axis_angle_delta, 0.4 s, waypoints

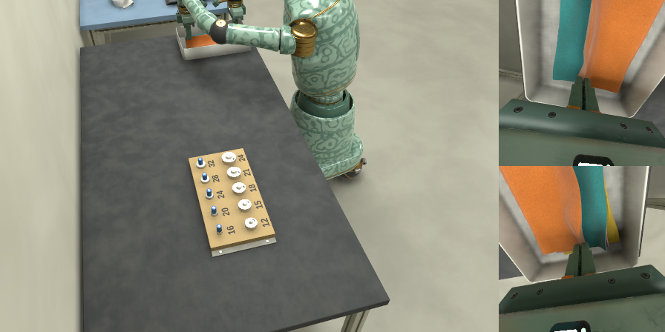R 440 -70 51, 0 1 -100, 34 -94 -1, 2. L 643 5 53, -1 -1 -100, -34 94 0, 2. Base. Camera 234 1776 1078, 5 -69 -72, -100 -8 0

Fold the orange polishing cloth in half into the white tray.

right position: 1.1 -2.8 -1.1; rotation: -0.62 -0.53 -0.57 0.2; gripper: 0.0
left position: 1.0 -2.8 -1.1; rotation: -0.31 -0.93 -0.21 0.3; gripper: 0.0
base: 0.0 0.0 0.0
